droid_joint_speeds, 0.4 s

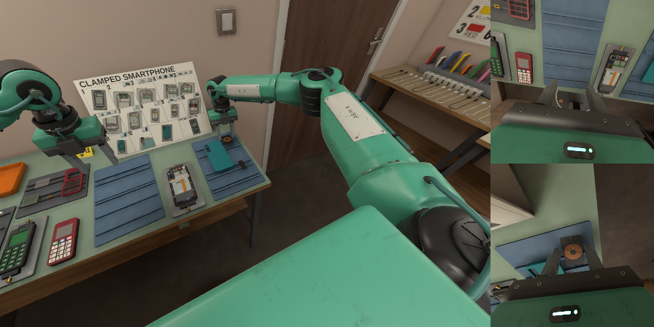R joints 91 26 -108 58 -76 83 -144, 730 -235 26, -15 0 -99, -10 -99 2, 48. L joints 95 40 -84 103 -85 98 -116, 574 169 193, 0 0 -100, 0 -100 0, 58. Torso joints 582. Base. Camera 127 -34 551, 59 -29 -75, -44 -90 0

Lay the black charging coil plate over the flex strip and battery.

[-0.01, 0.00, 0.00, 0.00, 0.00, -0.01, 0.02, 0.56, 0.00, 0.00, 0.00, 0.00, 0.00, 0.00, 0.00, 0.47, 0.000, 0.000, 0.000, 0.000]
